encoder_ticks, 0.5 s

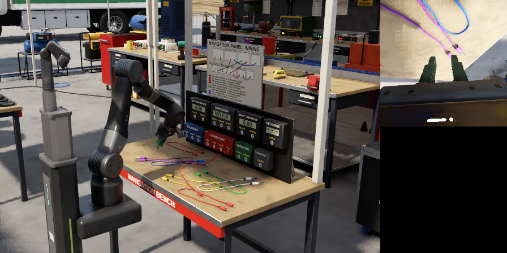R joints -18 30 89 34 66 -108, 466 190 96, -17 48 -86, -94 -34 -1, 28. Torso joints 339. Base. Camera -794 -1802 878, 57 77 -28, 81 -59 0
1849,2389,3056,2432,2804,824,28,339,0,0,2048

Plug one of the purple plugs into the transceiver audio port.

1751,2443,3048,2393,2859,639,28,339,0,0,2048
